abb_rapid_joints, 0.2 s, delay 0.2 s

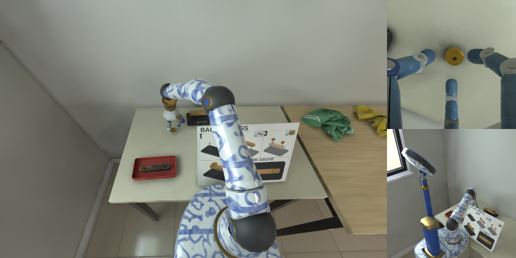R joints -10 58 29 70 -28 59 -61, 585 261 903, 1 1 -100, -23 97 1, 48, tips 0 -32 146, 28 16 146, -27 16 146. Torso joints 577. Base. Head -1 52. Camera 16 150 1595, 62 -1 -79, -1 -100 0
MoveAbsJ [-10.4,57.6,29.0,69.9,-28.1,58.6,-61.1], vmax, fine, tool0;
g_MoveTo 47.6;
Set_thumb [0.0,-31.9,146.3];
Set_index [27.5,15.9,146.5];
Set_middle [-27.3,15.9,146.1];
Set_torso [577.5];
Set_base [0.0,0.0,0.0];
Set_head [-0.8,51.8];

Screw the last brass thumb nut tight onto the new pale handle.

MoveAbsJ [-10.7,58.3,29.1,69.3,-28.2,59.0,-62.0], vmax, fine, tool0;
g_MoveTo 47.1;
Set_index [27.6,15.6,146.4];
Set_middle [-27.4,15.3,146.1];
Set_base [0.0,-0.1,0.0];
Set_head [-0.9,51.8];
